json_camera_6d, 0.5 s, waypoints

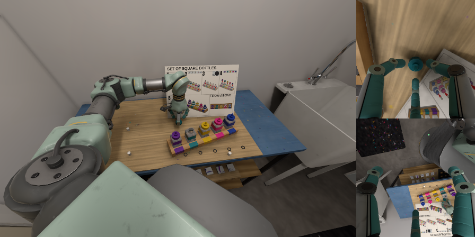R 328 80 90, 0 68 73, -84 -39 37, 142, tips 0 -82 147, 71 41 147, -71 41 147. L 3 1 694, 0 68 73, -86 -38 35, 51, tips 0 34 147, 29 -16 146, -29 -17 147. Base. Head 32 47. Camera 560, 0 -68 -73
{"right": {"position": [0.328, 0.080, 0.090], "rotation": [-0.537, 0.618, -0.574, -0.844, -0.393, 0.365], "gripper": 0.142, "thumb": [0.000, -0.082, 0.147], "index": [0.071, 0.041, 0.147], "middle": [-0.071, 0.041, 0.147]}, "left": {"position": [0.003, 0.001, 0.694], "rotation": [-0.515, 0.625, -0.587, -0.857, -0.376, 0.352], "gripper": 0.051, "thumb": [0.000, 0.034, 0.147], "index": [0.029, -0.016, 0.146], "middle": [-0.029, -0.017, 0.147]}, "base": [0.000, 0.000, 0.000], "head": [0.565, 0.820]}

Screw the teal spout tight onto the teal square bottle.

{"right": {"position": [0.328, 0.080, 0.090], "rotation": [-0.537, 0.618, -0.574, -0.844, -0.394, 0.365], "gripper": 0.142, "thumb": [0.000, -0.082, 0.147], "index": [0.071, 0.041, 0.147], "middle": [-0.071, 0.041, 0.147]}, "left": {"position": [0.004, 0.018, 0.713], "rotation": [-0.515, 0.629, -0.582, -0.857, -0.379, 0.349], "gripper": 0.051, "thumb": [0.000, 0.034, 0.147], "index": [0.029, -0.016, 0.146], "middle": [-0.029, -0.017, 0.146]}, "base": [0.000, 0.000, 0.000], "head": [0.565, 0.820]}
